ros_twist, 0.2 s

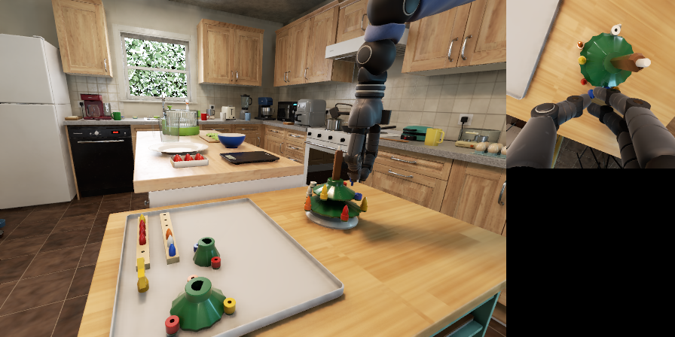R 595 -316 164, 2 -2 -100, 10 -99 3, 0, tips 0 -10 176, 15 13 179, -15 5 176. Base. Camera 370 261 318, 69 -67 -26, -69 -72 3

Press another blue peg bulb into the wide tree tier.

twist: {linear: {x: -0.021, y: -0.140, z: -0.004}, angular: {x: 0.00, y: 0.00, z: 0.00}}
gripper: {position: 0.000}
thumb: {thumb_x: 0.000, thumb_y: 0.000, thumb_z: 0.000}
index: {index_x: 0.000, index_y: 0.000, index_z: 0.000}
middle: {middle_x: 0.000, middle_y: 0.000, middle_z: 0.000}
cmd_vel: {linear: {x: 0.000, y: 0.000}, angular: {z: 0.00}}
